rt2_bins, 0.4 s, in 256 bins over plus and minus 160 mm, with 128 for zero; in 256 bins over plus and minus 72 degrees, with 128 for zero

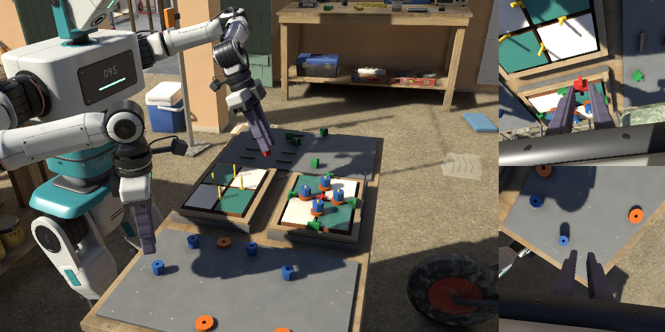R 477 -322 126, 0 0 -100, 60 -80 0, 18. L 534 127 146, 39 1 -92, -3 100 0, 25. Camera 969 -827 659, -40 78 -48, 90 44 -4

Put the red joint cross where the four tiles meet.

0 128 128 128 128 128 128 219 73 77 105 127 128 137 254
